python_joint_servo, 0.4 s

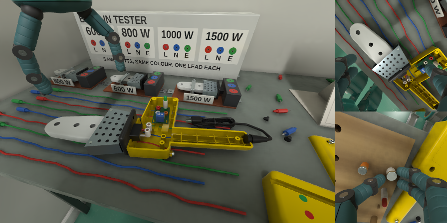R joints 94 91 -119 126 -96 45 119, 319 -333 35, 2 12 -99, -37 92 11, 18, tips 0 -18 145, 12 17 147, -12 17 147. L joints 91 74 -81 124 -86 78 31, 375 216 150, -1 0 -100, 80 -60 0, 110, tips 0 64 146, 12 -63 147, -12 -63 147. Torso joints 480. Base. Head 14 40. Camera 191 20 245, 75 18 -64, 23 -97 0
right.servo_j([1.648, 1.594, -2.070, 2.201, -1.671, 0.780, 2.077])
right.gripper.move(0.018)
right.move_thumb(0.000, -0.018, 0.145)
right.move_index(0.012, 0.017, 0.147)
right.move_middle(-0.012, 0.017, 0.147)
left.servo_j([1.584, 1.292, -1.422, 2.157, -1.495, 1.363, 0.544])
left.gripper.move(0.110)
left.move_thumb(0.000, 0.064, 0.146)
left.move_index(0.012, -0.063, 0.147)
left.move_middle(-0.012, -0.063, 0.147)
torso.move(0.480)
base.move(0.000, 0.000, 0.000)
head.move(0.237, 0.697)

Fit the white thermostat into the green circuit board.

right.gripper.move(0.010)
right.move_thumb(0.000, -0.016, 0.145)
right.move_index(0.012, 0.013, 0.146)
right.move_middle(-0.012, 0.008, 0.147)
left.gripper.move(0.109)
left.move_thumb(0.000, 0.064, 0.145)
